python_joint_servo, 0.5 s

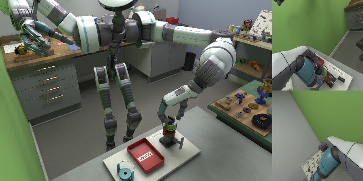R joints 56 140 -25 135 -55 -13 -109, 595 -348 518, 57 73 -38, 82 -54 19, 119, tips 21 -14 152, 30 130 154, 6 130 155. L joints 122 39 -89 92 120 -68 -55, 726 50 174, 0 0 -100, 21 98 0, 38, tips 22 -29 153, 33 -87 155, 9 -87 155. Torso joints 378. Base. Camera 1271 -335 735, -78 31 -54, 37 93 0
right.servo_j([0.970, 2.452, -0.435, 2.355, -0.952, -0.224, -1.895])
right.gripper.move(0.119)
right.move_thumb(0.021, -0.014, 0.152)
right.move_index(0.030, 0.130, 0.154)
right.move_middle(0.006, 0.130, 0.155)
left.servo_j([2.129, 0.689, -1.556, 1.607, 2.099, -1.188, -0.967])
left.gripper.move(0.038)
left.move_thumb(0.022, -0.029, 0.153)
left.move_index(0.033, -0.087, 0.155)
left.move_middle(0.009, -0.087, 0.155)
torso.move(0.378)
base.move(0.000, 0.000, 0.000)

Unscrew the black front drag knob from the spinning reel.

right.servo_j([0.970, 2.451, -0.436, 2.356, -0.953, -0.224, -1.895])
left.servo_j([2.110, 0.437, -1.525, 1.302, 2.183, -1.808, -1.819])
left.gripper.move(0.034)
left.move_thumb(0.022, -0.032, 0.153)
left.move_index(0.033, -0.084, 0.155)
left.move_middle(0.009, -0.083, 0.155)
